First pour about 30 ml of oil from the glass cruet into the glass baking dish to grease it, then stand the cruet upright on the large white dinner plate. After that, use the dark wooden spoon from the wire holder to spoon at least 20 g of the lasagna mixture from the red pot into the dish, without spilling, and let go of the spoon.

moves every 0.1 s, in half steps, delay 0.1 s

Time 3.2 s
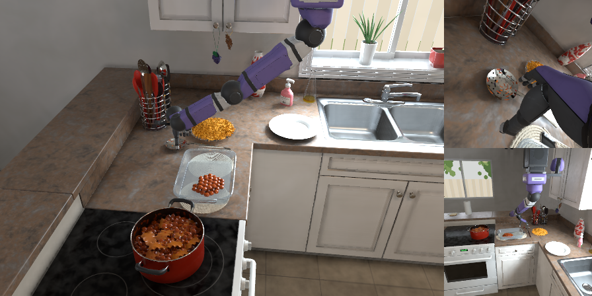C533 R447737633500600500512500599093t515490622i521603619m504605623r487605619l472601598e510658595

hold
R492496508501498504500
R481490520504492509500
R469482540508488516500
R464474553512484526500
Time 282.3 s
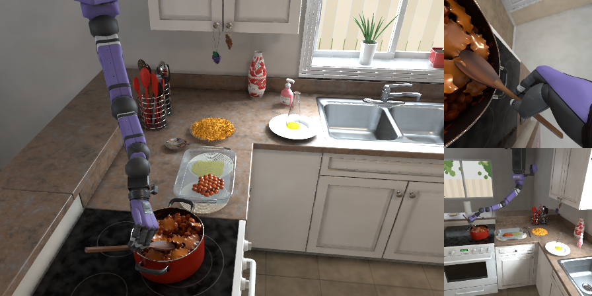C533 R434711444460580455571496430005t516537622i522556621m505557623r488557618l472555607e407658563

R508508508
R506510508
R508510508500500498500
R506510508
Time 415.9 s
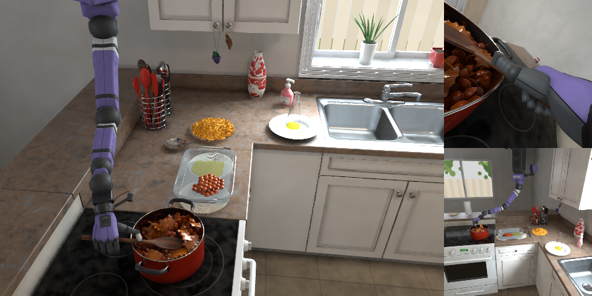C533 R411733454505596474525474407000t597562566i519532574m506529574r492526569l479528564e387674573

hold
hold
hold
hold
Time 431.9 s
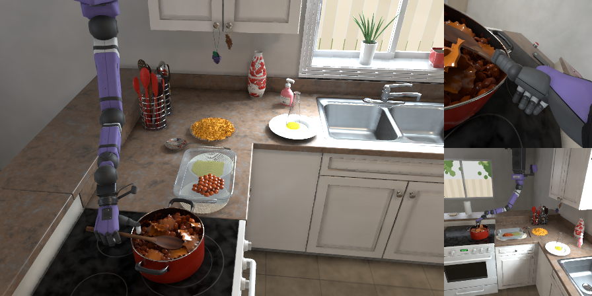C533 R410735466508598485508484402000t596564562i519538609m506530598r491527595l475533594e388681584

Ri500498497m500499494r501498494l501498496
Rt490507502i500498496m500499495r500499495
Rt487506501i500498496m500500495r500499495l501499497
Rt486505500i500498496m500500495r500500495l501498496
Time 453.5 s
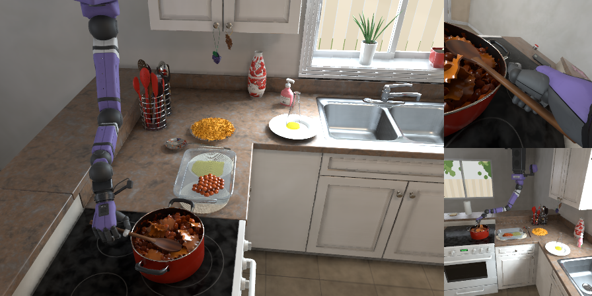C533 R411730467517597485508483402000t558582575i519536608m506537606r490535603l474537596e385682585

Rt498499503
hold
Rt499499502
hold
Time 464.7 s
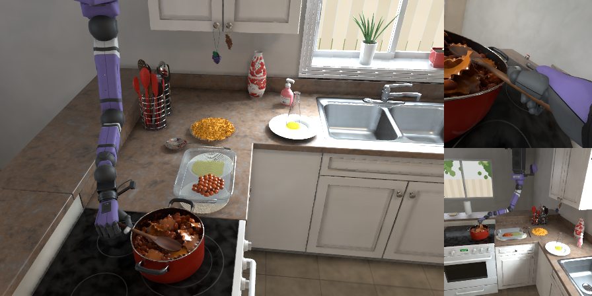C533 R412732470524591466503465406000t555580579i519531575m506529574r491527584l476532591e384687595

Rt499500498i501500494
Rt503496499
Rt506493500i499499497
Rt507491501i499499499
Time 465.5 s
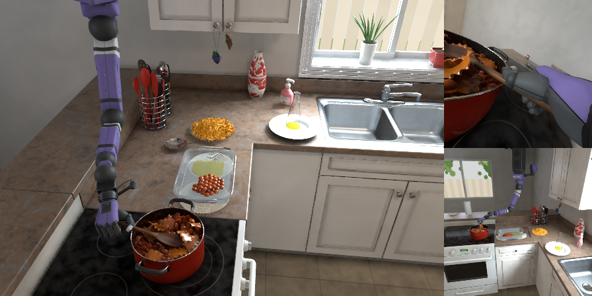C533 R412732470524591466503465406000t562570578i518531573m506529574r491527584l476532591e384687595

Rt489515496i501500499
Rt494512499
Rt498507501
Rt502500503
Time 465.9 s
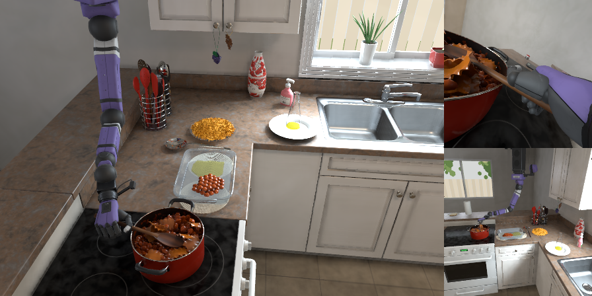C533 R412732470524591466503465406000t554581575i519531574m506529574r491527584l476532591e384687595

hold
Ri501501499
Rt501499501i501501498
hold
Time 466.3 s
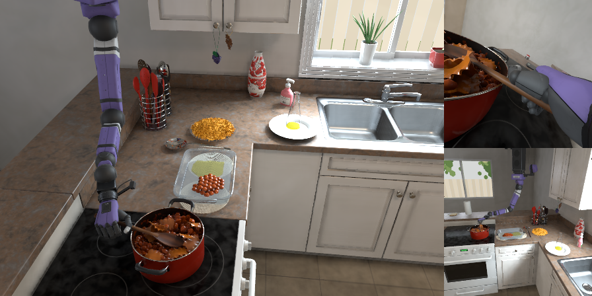C533 R412732470524591466503465406000t556581577i519531574m506529574r491527584l476532591e384687595

hold
Ri499499499
Ri499498500
Ri498498501
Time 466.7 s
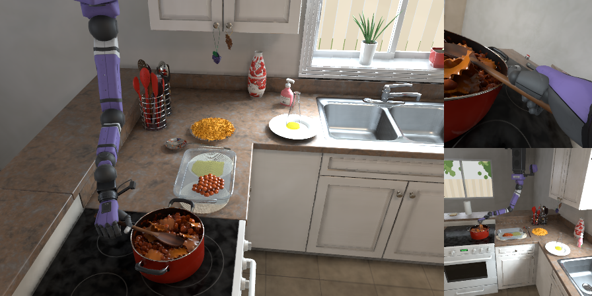C533 R412732470524591466503465406000t556580578i520532573m506529574r491527584l476532591e384687595

hold
hold
Ri501501500
hold
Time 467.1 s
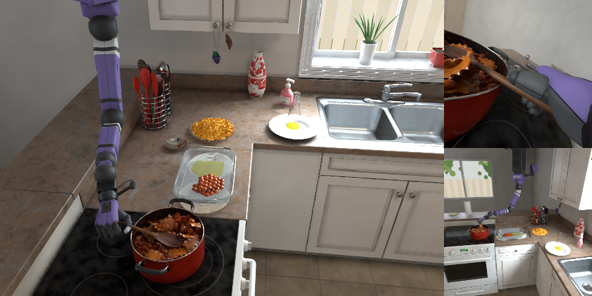C533 R412732470524591466503465406000t556580578i518530574m506529574r491527584l476532591e384687595

hold
hold
Ri500501499
hold
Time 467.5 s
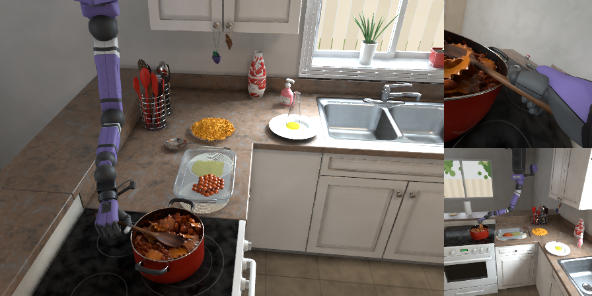C533 R412732470524591466503465406000t556580578i519531574m506529574r491527584l476532591e384687595

Ri501501499
Rt502504501i502505506m500504507r499505502l499502498
Rt506512503i503535530m499526529r497528517l495519501
Rt506513503i503567532m499551538r496548525l491538507
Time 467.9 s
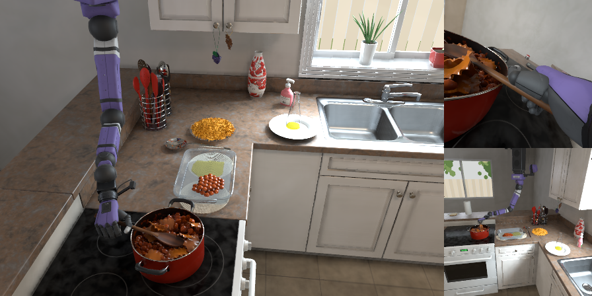C533 R412732470524591466503465406000t557581579i520533575m506530575r491528585l476533590e384687595

Rt504510499i502542523r497542520l493532506
Rt501506498i501516505m500526511r499524508l498518502
Rt501503499i500498501m500514504r499511502l500507499
Rt500501500
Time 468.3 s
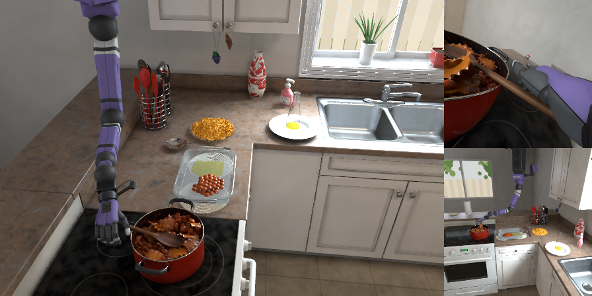C533 R412732470524591466503465406000t564594580i523584609m505578613r487575610l468568597e384687595

hold
hold
Ri500499500
hold
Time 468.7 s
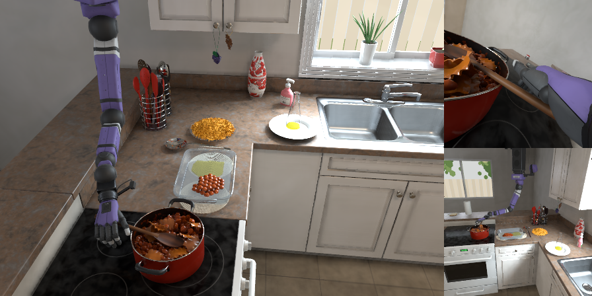C533 R412732470524591466503465406000t564596580i523583609m505585615r487580610l468571596e384687595

hold
hold
R499498496
R500496492
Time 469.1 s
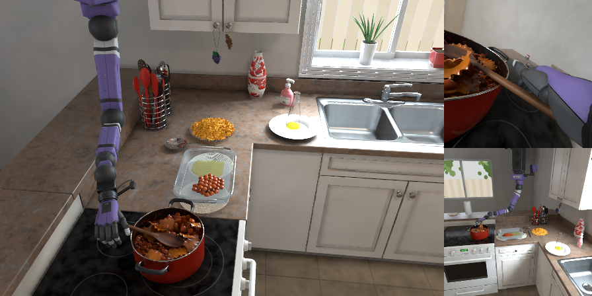C533 R412732470524591466503465406000t564595580i523582609m505586615r486580610l468571596e384687595

R501494488
R500492490
R500492490
R499492489
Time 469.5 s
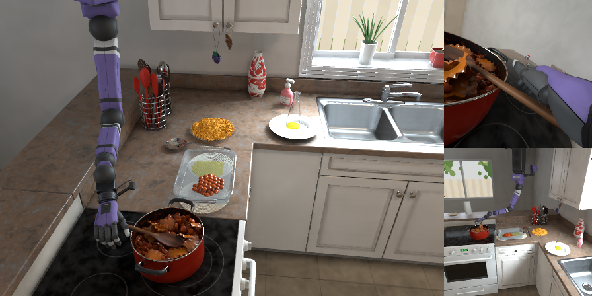C533 R412731468524591466503465406000t564595580i523582609m505586615r486580610l468571596e385686593

R500492490
R500490492
R501492496
hold
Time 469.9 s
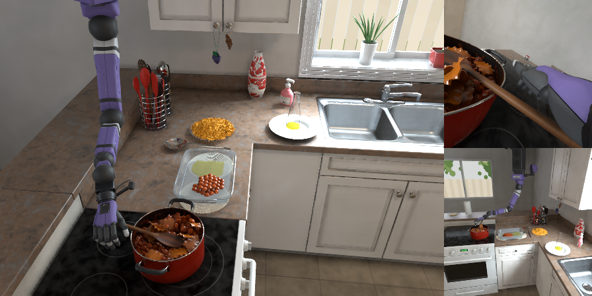C533 R412730466524591466503465406000t564595580i523582609m505586615r486580610l468571596e385686591

hold
hold
hold
hold
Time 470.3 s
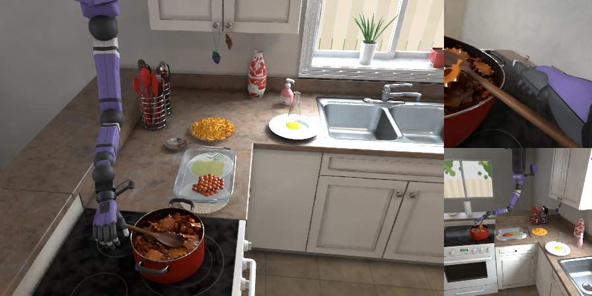C533 R412729466524591466503465406000t564595580i523582609m505586615r486580610l468571596e385685591

hold
hold
hold
hold
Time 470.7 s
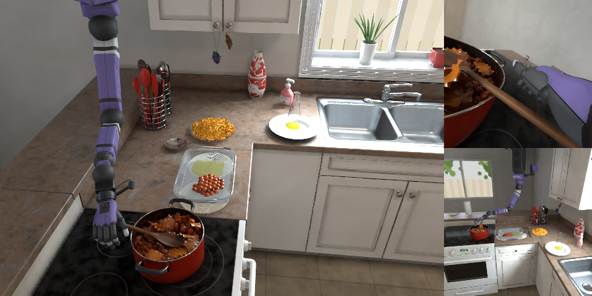C533 R412729466524591466503465406000t564595580i523582609m505586615r486580610l468571596e385685591

hold
hold
hold
hold
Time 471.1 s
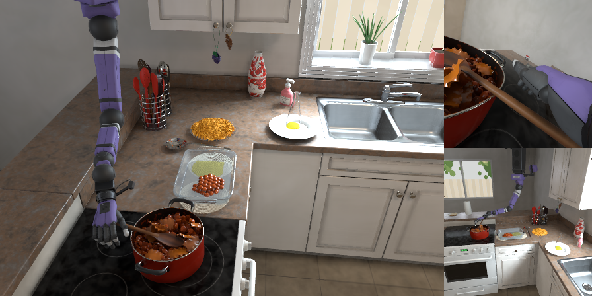C533 R412729466524591466503465406000t564595580i523582609m505586615r486580610l468571596e385685591

hold
hold
hold
hold
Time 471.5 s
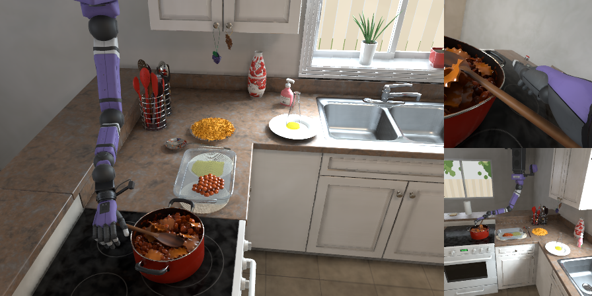C533 R412729466524591466503465406000t564595580i523582609m505586615r486580610l468571596e385685591

hold
hold
hold
hold
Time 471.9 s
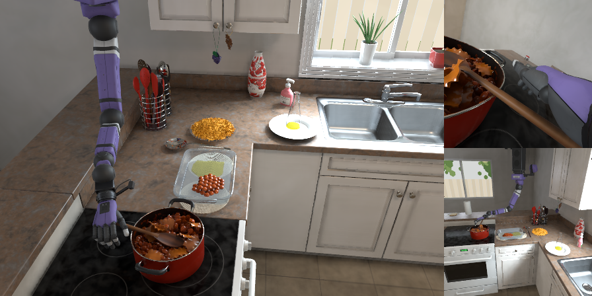C533 R412729466524591466503465406000t564595580i523582609m505586615r486580610l468571596e385685591

hold
hold
hold
hold
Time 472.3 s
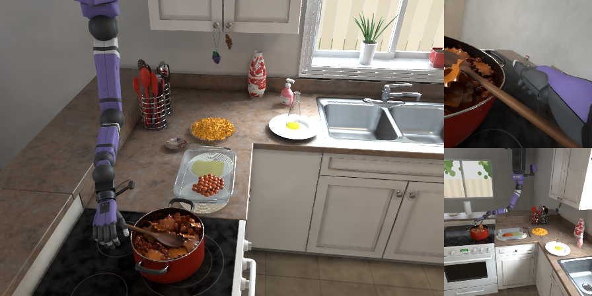C533 R412729466524591466503465406000t564595580i523582609m505586615r486580610l468571596e385685591

hold
hold
hold
hold
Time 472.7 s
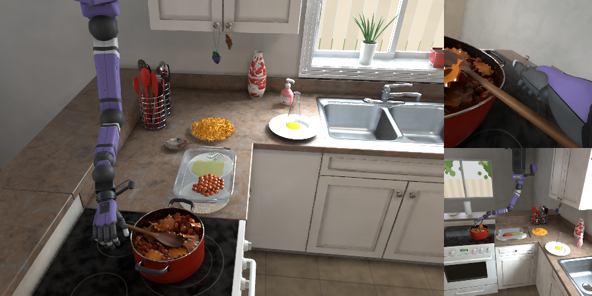C533 R412729466524591466503465406000t564595580i523582609m505586615r486580610l468571596e385685591

hold
hold
hold
hold
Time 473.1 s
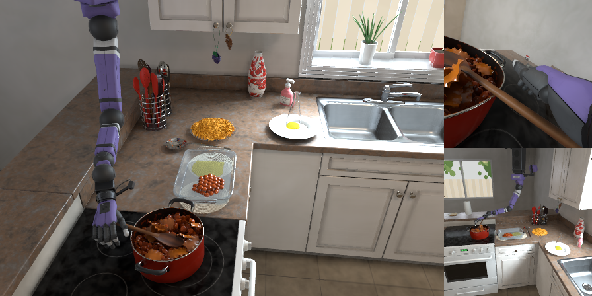C533 R412729466524591466503465406000t564595580i523582609m505586615r486580610l468571596e385685591

hold
hold
hold
hold
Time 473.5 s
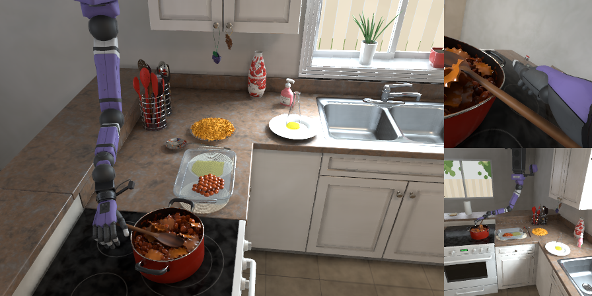C533 R412729466524591466503465406000t564595580i523582609m505586615r486580610l468571596e385685591

hold
R496480499
R494460499
R496444499501502496500
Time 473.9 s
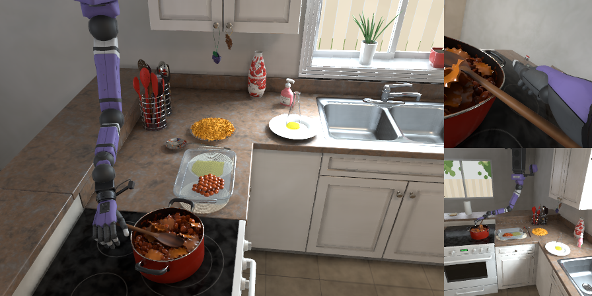C533 R412728466524591467503465406000t564595580i523582609m505586615r486580610l468571596e385686591

R501442502504504491500
R512444501507506481500
R520450501511508472500
R527454500513510466500
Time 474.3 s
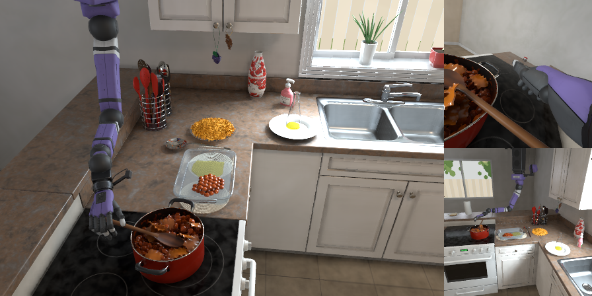C533 R412717466529590468498467406000t564595580i523582609m505586615r486580610l468571596e384686591

R527454500513510466500
R528456503513510466500
R526458502512510468500
R520466501509508473500
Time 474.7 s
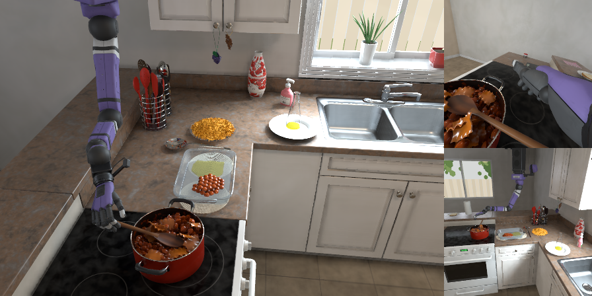C533 R418707467547584473485477404000t564595580i523582609m505586615r486580610l468571596e384684589

R513476499507506481500
R506488501
hold
hold
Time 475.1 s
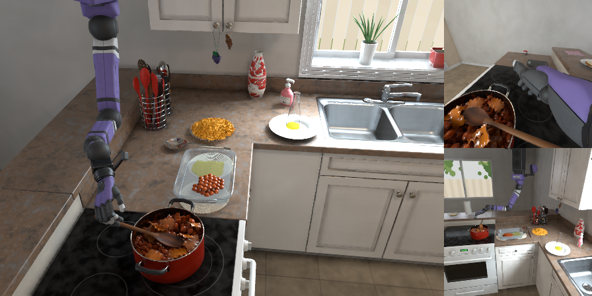C533 R422702467557578475478485404000t564595580i523582609m505586615r486580610l468571596e383683587

hold
hold
hold
Rt502499501i500501501
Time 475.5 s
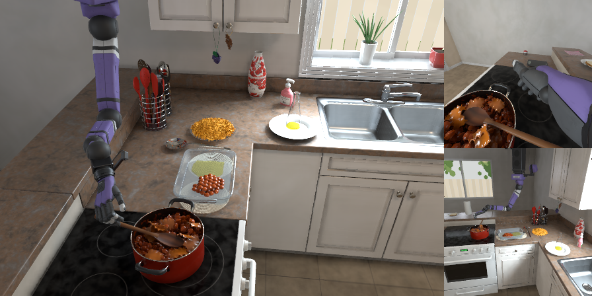C533 R422702467557578475478485404000t564595580i523582609m505586615r486580610l468571596e383683587

Rt510483511i500506506m500503502r500497499l500499500
Rt508453529i501513510m501509505r501484496l501493499
Rt484426540i501516509m501513506r502466488l505479495
Rt444414529m501512504r504460474l511468484
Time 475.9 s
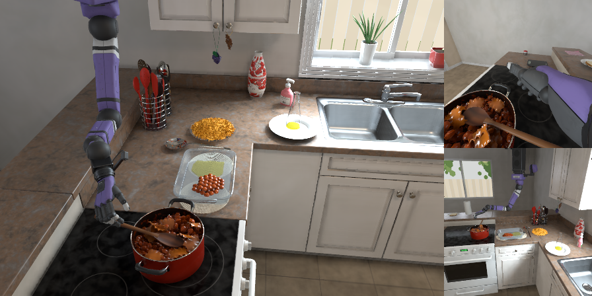C533 R422702467557578475478485404000t573577593i523589616m505590618r487575609l468569596e383683587

Rt447441514m501509503r506470477l510472480
Rt467469500i500504499m501506501r503487484l509483484
Rt489487497r500496492l506495492
Rt493494498m500502500r500497494l504498494
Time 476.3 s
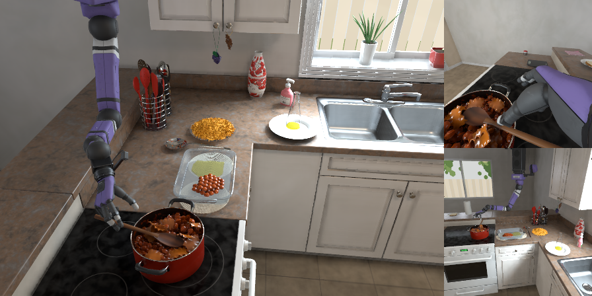C533 R422702467557578475478485404088t524498624i524600620m506602623r491535586l478536579e383683587

Rt495497499l502499496
Rr500499498
Rr500500499 B497505500
Rl501500500 B489516500
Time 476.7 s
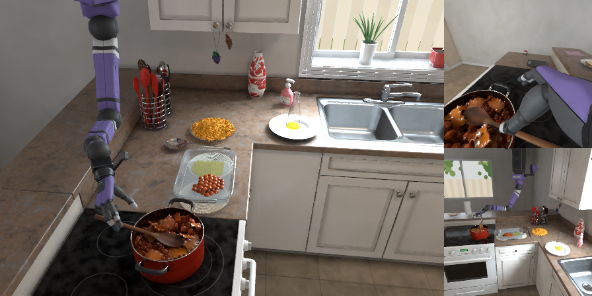C533 R422702467557578475478485404093t515490622i524603619m506605623r491532578l481532571e383683587

B480529500
B473541500
B469548500
B467548499
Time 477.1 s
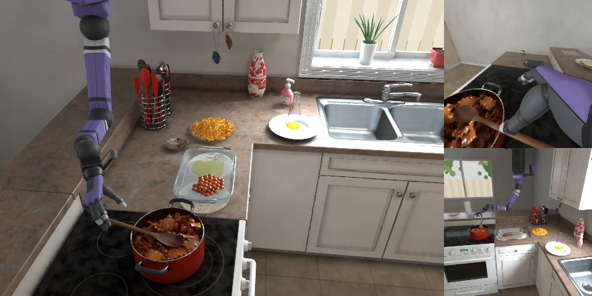C533 R410702468557578475478485404093t515490622i524603619m506605623r491532578l482532571e372683589

B471543499
B478533500
B488519500
hold
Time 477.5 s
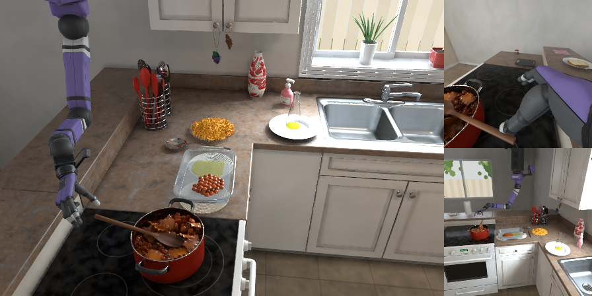C533 R388702471557578475478485404093t515490622i524603619m506605623r491532578l482532571e350683591

hold
hold
hold
hold
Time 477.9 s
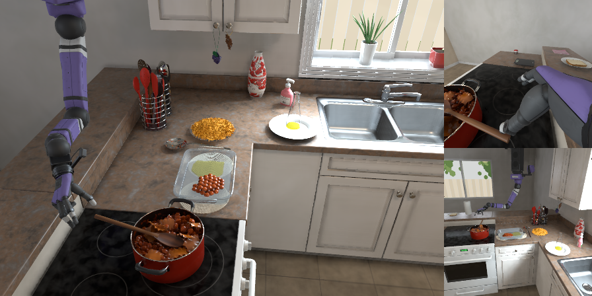C533 R387702471557578475478485404093t515490622i524603619m506605623r491532578l482532571e349683591

hold
hold
hold
hold
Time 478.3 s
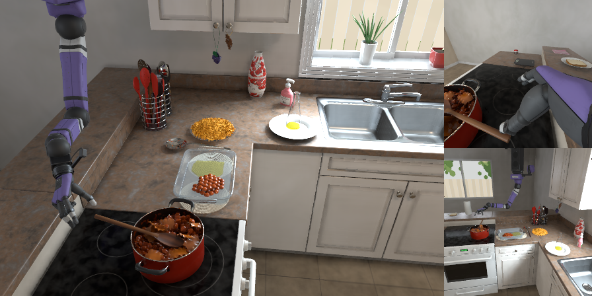C533 R387702471557578475478485404093t515490622i524603619m506605623r491532578l482532571e349683591

hold
hold
hold
hold
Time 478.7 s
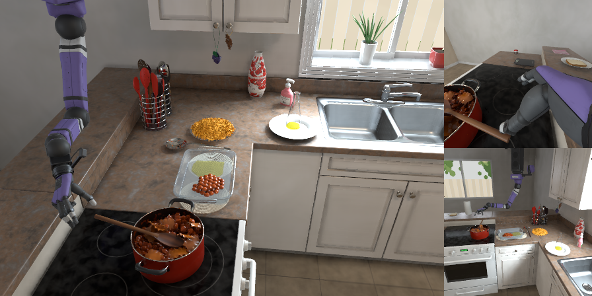C533 R387702471557578475478485404093t515490622i524603619m506605623r491532578l482532571e349683591

hold
hold
Rr500500501
Ri499500500m499500500r499503514l500501503
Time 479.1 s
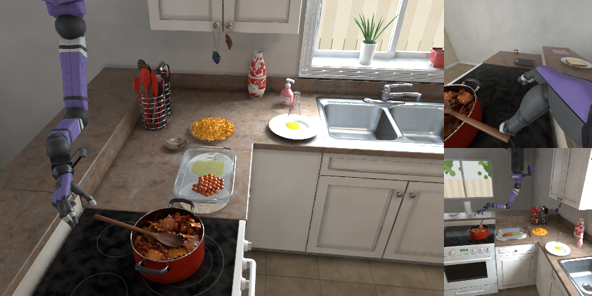C533 R387702471557578475478485404093t515490622i524603619m506605623r491532578l482532571e349683591

Ri498500500r497520534l498509521
Rm498500500r496554541l491539534
Rr497565526l489562524
Rr499550507l493557505
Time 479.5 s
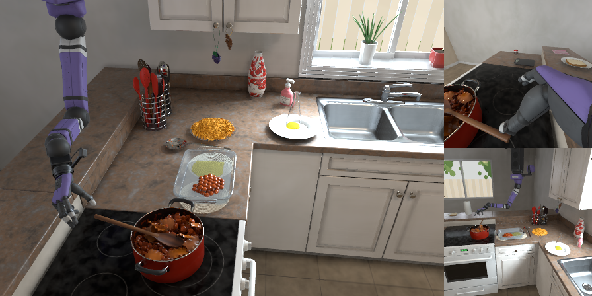C533 R387702471557578475478485404093t515490622i522603619m505605623r488553614l478543594e349683591

hold
Rr500509497l501512494
hold
hold
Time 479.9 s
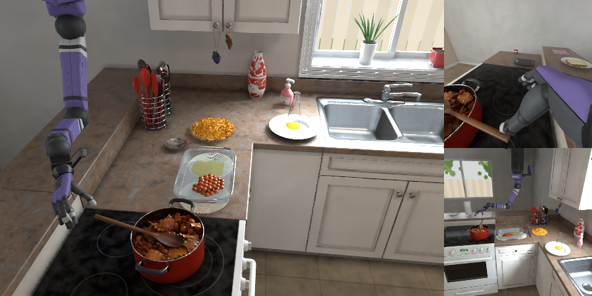C533 R387702471557578475478485404093t515490622i522603619m504605623r487603621l471600599e349683591

R519506505500500498500t500507500i499494502m500493500r500494499l500495503
R538512512501502494500t500512500i499489503m500488500r500489499l500492504
R558518516502502492500i499489503m500488500r500490499l500491504
R560518517502502492500t500510499i500489502m500488500r500490499l500492504
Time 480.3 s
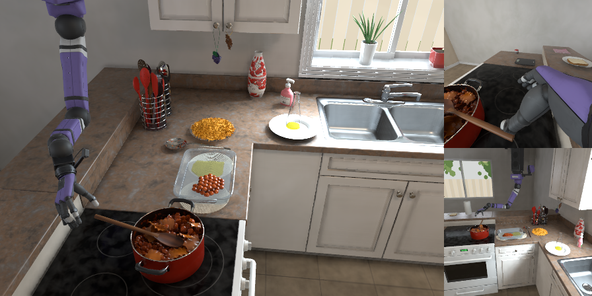C533 R390703472558577475478486404087t515496622i521598621m504599623r487598620l472597601e350684592

R562518516502502492500t500511500i500489501m500488500r500488500l500494502
R562520517502504492500t500511500i500488501m500488500r500487500l500494502
R560520517502504492500t500508500i500489500m500489500r500488500l501493502
R558520516502502492500t500506500i500496500m500495500r500495500
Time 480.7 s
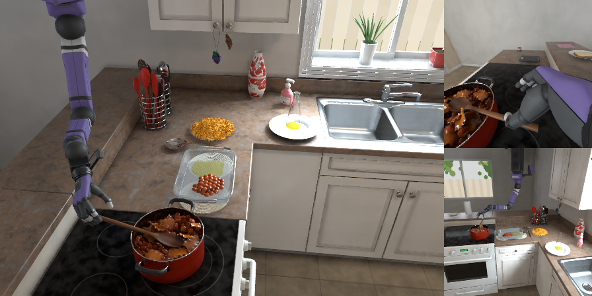C533 R403707476562574475475489404059t515510622i521583623m504583623r487584619l472588605e354685595

R547524510501502494500t500505500m500496500r500496500l500494502
R536528505t500501500i500498500m500499500l500495501
R523530500t501505499i500492499m500496499
R517530498t500500499i500498500m500499500l500499500
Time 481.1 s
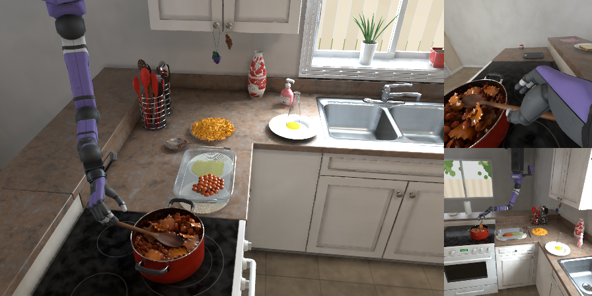C533 R413711478565572475473491404046t515516622i521578623m504577623r487577619l472580607e358686597

R511530497t500503499i500498500m500499500l500499500
R511528497t501514497i500494499m500496499
R507522496t500500501i500501500m499500500
R507520498t500497501i500504500m500502500
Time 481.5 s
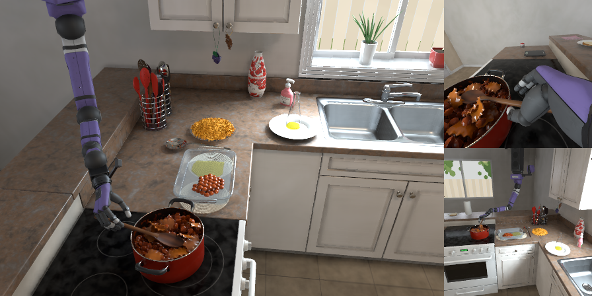C533 R416717477565572475473491404037t515522621i521572623m504574622r487576619l472578607e360685596

R504516499m500503501
R504514501
R502512500
R500510498
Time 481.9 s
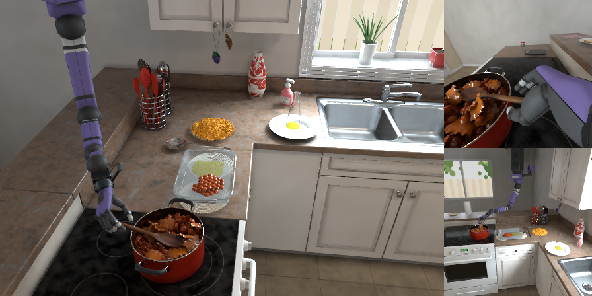C533 R417720477565572475473491404042t515519622i521576623m504576623r487576619l472578607e360685596

R500506498
hold
hold
hold
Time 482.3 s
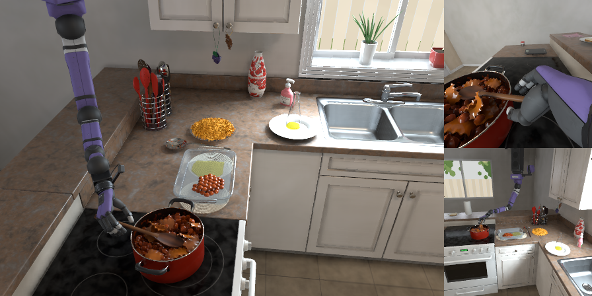C533 R417722477565572475473491404042t515519622i521576623m504576623r487576619l472578607e360684595

hold
hold
hold
hold
